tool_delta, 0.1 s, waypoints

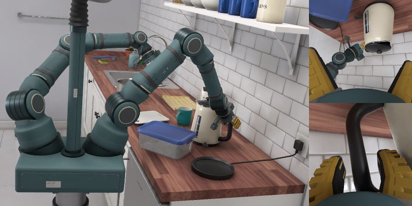R 424 581 1750, 49 66 57, -76 0 65, 47. L 70 395 1815, 62 76 -22, 36 -3 93, 87. Camera 1624, 3 28 96, 99 -10 0

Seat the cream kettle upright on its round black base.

R500499504500500500499 L500499499499499499500
